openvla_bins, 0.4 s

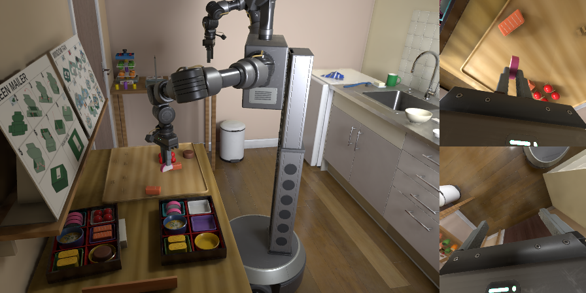R -58 -533 2039, -2 90 43, -11 43 -90, 110. L -215 60 1353, -2 90 43, -69 -33 65, 15. Base. Camera 753, 2 -90 -43

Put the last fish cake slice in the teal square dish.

128 128 128 128 128 128 255 145 161 63 128 181 153 34 128 128 128
